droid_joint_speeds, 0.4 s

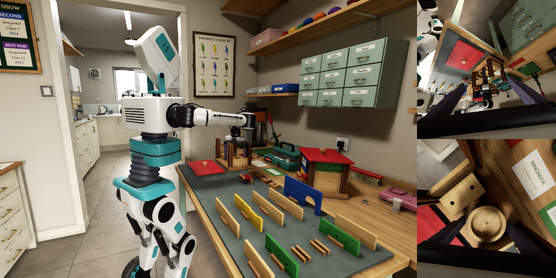R joints 83 37 -92 81 -95 82 31, 534 -217 840, 0 0 -100, 22 -97 0, 120. L joints 127 60 -119 104 141 -54 -48, 479 137 1095, 17 -71 -68, 97 23 0, 128. Torso joints 350. Base. Camera -559 -839 1240, 77 60 -20, 62 -79 0

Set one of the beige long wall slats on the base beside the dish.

[0.34, 0.04, 0.17, 0.07, 0.21, 0.41, 0.02, 0.06, 0.00, 0.00, 0.00, 0.00, 0.00, 0.00, 0.00, 0.00, 0.000, 0.000, 0.000, 0.000]
